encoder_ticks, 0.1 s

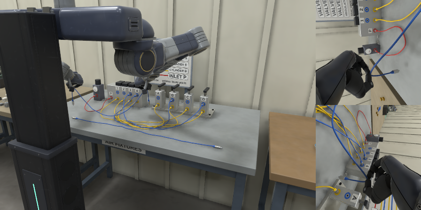R joints 18 96 -120 83 21 -14 24, 619 33 1010, 76 0 -64, 0 100 0, 0, tips 18 38 106, 20 52 108, 6 45 63, -10 43 56, -22 42 51. L joints 78 102 -127 115 4 -48 53, 470 446 1010, 28 71 -64, -93 37 0, 0, tips 17 -39 107, 19 -51 108, 7 -45 63, -11 -43 56, -22 -41 51. Torso joints 647. Base. Camera -538 -563 1366, 86 39 -33, 41 -91 0
2252,3135,678,2991,2286,1886,2327,0,18,38,106,20,52,108,6,45,63,-10,43,56,-22,42,51,2939,3208,601,3358,2097,1504,2649,0,17,-39,107,19,-51,108,7,-45,63,-11,-43,56,-22,-41,51,647,0,0,2048

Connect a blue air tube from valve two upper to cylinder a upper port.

2234,3126,677,2971,2289,1886,2326,0,18,48,101,21,41,101,6,45,62,-10,43,56,-21,42,51,2944,3199,603,3337,2136,1463,2655,0,18,-44,104,20,-46,105,7,-45,63,-11,-43,56,-21,-41,52,647,0,0,2048
